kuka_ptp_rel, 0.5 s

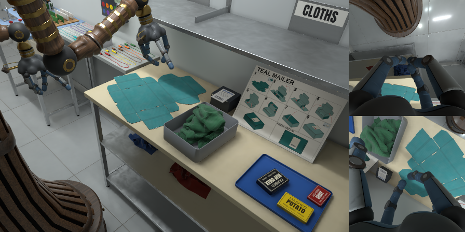R joints -23 9 18 106 -20 -106 -72, 626 -256 1155, 16 -27 -95, 36 91 -20, 195, tips 0 -132 168, 15 0 179, 0 140 161, -15 0 179. L joints -17 -41 -7 126 -2 -80 -33, 220 135 997, 5 -8 -100, -57 82 -9, 135, tips 0 15 179, 15 0 179, 0 -140 161, -15 0 179. Torso joints 744. Base. Camera -196 -1073 1733, 60 52 -61, 68 -74 4

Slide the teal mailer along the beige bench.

R: PTP_REL {A1 -0.04, A2 -0.07, A3 -0.02, A4 0.14, A5 -0.01, A6 -0.06, A7 0.04}
L: PTP_REL {A1 -0.01, A2 -0.10, A3 0.02, A4 0.04, A5 0.01, A6 0.09, A7 -0.01}
L: GRIP(135.4)
SET_base({forward 8.3, left 25.0, turn_left -1.02})
